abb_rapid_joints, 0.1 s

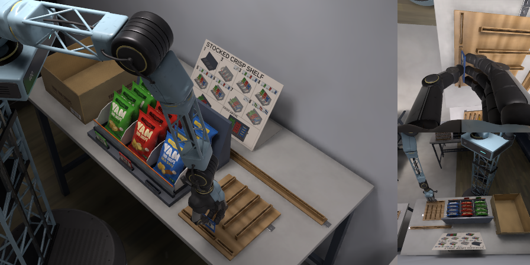R joints 21 77 7 91 -5 9 -63, 686 -149 68, 7 8 -99, 66 74 11, 0, tips 0 -11 176, 30 11 178, 0 11 178, -30 12 178. Torso joints 910. Base. Camera 718 -1113 1472, -5 69 -72, 100 7 0
MoveAbsJ [21.0,77.3,6.6,91.4,-5.1,9.3,-63.0], vmax, fine, tool0;
g_MoveTo 0.0;
Set_thumb [0.0,-10.6,176.2];
Set_index [30.3,10.5,178.2];
Set_middle [0.0,11.2,178.3];
Set_ring [-30.3,11.5,178.2];
Set_torso [910.1];
Set_base [0.0,0.0,0.0];

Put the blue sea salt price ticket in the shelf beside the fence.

MoveAbsJ [20.3,74.4,6.4,96.0,-4.8,7.8,-62.3], vmax, fine, tool0;
Set_thumb [0.0,-0.5,171.7];
Set_index [30.3,4.2,175.7];
Set_middle [0.0,6.7,176.7];
Set_ring [-30.3,6.4,176.5];
